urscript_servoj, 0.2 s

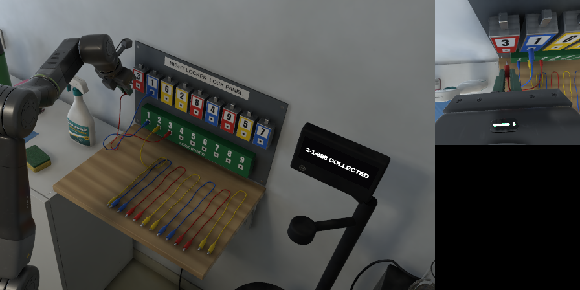R joints 1 28 62 -13 62 25, 685 -116 1077, 47 -21 -86, -38 -93 2, 10. Torso joints 320. Base. Camera -433 -445 1858, 76 1 -65, 12 -99 12
servoj([0.0113, 0.4934, 1.0735, -0.2330, 1.0814, 0.4299])
rq_move(231)
set_torso([0.320])
set_base([0.000, 0.000, 0.0000])

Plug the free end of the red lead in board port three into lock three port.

servoj([0.0192, 0.5218, 1.0467, -0.2377, 1.0624, 0.4565])
rq_move(255)
